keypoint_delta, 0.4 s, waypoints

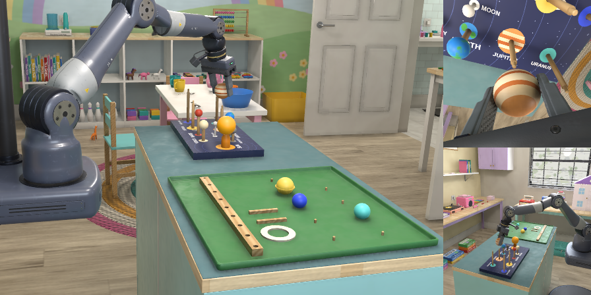R 14 364 1876, 18 95 23, -78 0 62, 51. Base. Camera 523, 1 29 96, 100 -3 0

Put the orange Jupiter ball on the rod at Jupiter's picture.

R501507500492500506507500493
